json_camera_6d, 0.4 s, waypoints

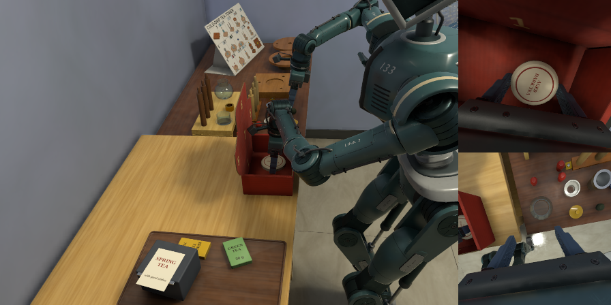R 231 -204 1545, -12 79 60, 18 -58 80, 75. L 154 32 1431, -2 80 60, 17 -59 79, 84. Base. Camera 878, -10 -81 -57
{"right": {"position": [0.231, -0.204, 1.545], "rotation": [-0.976, -0.205, 0.068, 0.177, -0.578, 0.797], "gripper": 0.075}, "left": {"position": [0.154, 0.032, 1.431], "rotation": [-0.985, -0.121, 0.122, 0.170, -0.589, 0.790], "gripper": 0.084}, "base": [0.000, 0.000, 0.000]}

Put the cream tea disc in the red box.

{"right": {"position": [0.231, -0.204, 1.546], "rotation": [-0.977, -0.203, 0.069, 0.176, -0.577, 0.798], "gripper": 0.075}, "left": {"position": [0.155, 0.035, 1.433], "rotation": [-0.985, -0.121, 0.122, 0.170, -0.592, 0.788], "gripper": 0.090}, "base": [0.000, 0.000, 0.000]}
